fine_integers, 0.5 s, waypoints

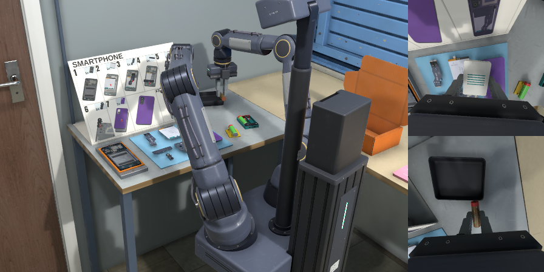R 511 -270 69, -1 0 -100, -44 -90 0, 17. L 457 -11 82, 0 0 -100, -41 -91 0, 57. Base. Camera -665 972 808, 63 -61 -48, -69 -72 1
51144,-27035,6908,30592,-7114,-96,1715,45650,-1131,8243,-30693,6656,-14,5732,0,0,0

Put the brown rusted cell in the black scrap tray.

59855,-27206,6425,30541,-7333,53,1029,45662,-1143,8239,-30693,6659,8,4750,19,-12,-1
